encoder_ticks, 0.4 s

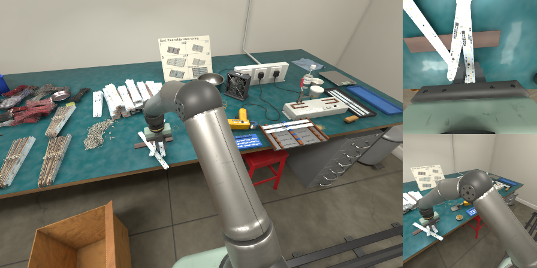R joints -15 43 9 85 -7 54 19, 588 209 19, -3 0 -100, 11 -99 -1, 20. Torso joints 376. Base. Camera 13 133 641, 70 -14 -70, -20 -98 0
1883,2533,2153,3019,1971,2663,2267,20,376,0,0,2048

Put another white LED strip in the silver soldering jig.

1884,2517,2154,3012,1974,2685,2265,0,376,0,0,2048
